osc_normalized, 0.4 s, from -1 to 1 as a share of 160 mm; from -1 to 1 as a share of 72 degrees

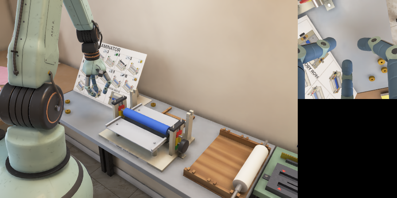R 331 192 155, 3 -3 -100, -61 80 -4, 37, tips 0 -27 147, 22 13 146, -23 13 146. Base. Camera -254 -571 644, 67 55 -49, 63 -77 0

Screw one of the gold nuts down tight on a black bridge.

[-0.184, 0.538, -0.263, 0.000, 0.017, 0.496, 0.45, 0.000, 0.000, 0.000, 0.000, 0.000, 0.000, 0.000, 0.000, 0.000, 0.000, 0.000, 0.000]
